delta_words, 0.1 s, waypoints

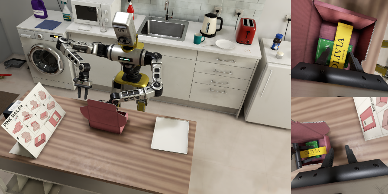R -402 1187 1357, -11 90 -41, -97 0 26, 36. L -229 1323 1299, -30 95 9, 27 0 96, 57. Base. Camera 1373, 2 65 76, 100 -3 0

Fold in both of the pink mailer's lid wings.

R right 2 up 8 near 9 tipaway 4 ccw 14 tipleft 2 L right 5 up 61 away 5 tipaway 0 close 3
